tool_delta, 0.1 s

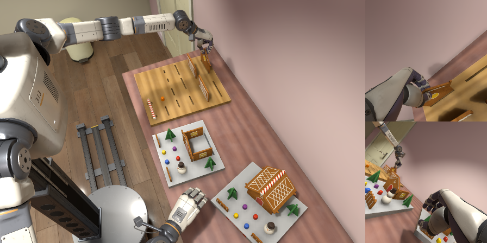R -33 959 361, 38 74 56, 43 -67 61, 30, tips 15 24 124, 21 69 126, 4 69 125, -12 70 122, -27 72 109. L 44 948 1114, 0 100 0, -96 0 -27, 1, tips 15 -39 124, 21 -56 125, 4 -55 124, -10 -40 66, -21 -39 59. Base. Camera 1070, -6 81 59, 100 7 0

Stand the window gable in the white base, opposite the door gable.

R500500500500500500501t500499500i500499500r500501500l500500500 L500501484500500500499t499492497i500505498m500504498r500500499l500500500 B500500500
